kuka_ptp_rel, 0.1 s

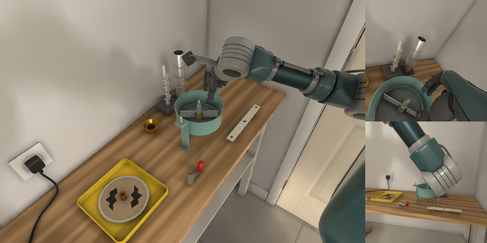R joints 12 36 -27 117 2 -92 79, 502 -223 175, 14 9 -99, 72 -70 4, 36, tips 15 21 124, 23 72 126, 6 72 125, -10 40 66, -21 39 59. Torso joints 900. Base. Camera 122 220 640, 53 -46 -71, -69 -73 -4

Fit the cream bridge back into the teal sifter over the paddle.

PTP_REL {A1 -4.05, A2 5.62, A3 2.97, A4 1.33, A5 5.09, A6 6.05, A7 -3.83}
GRIP(37.0)
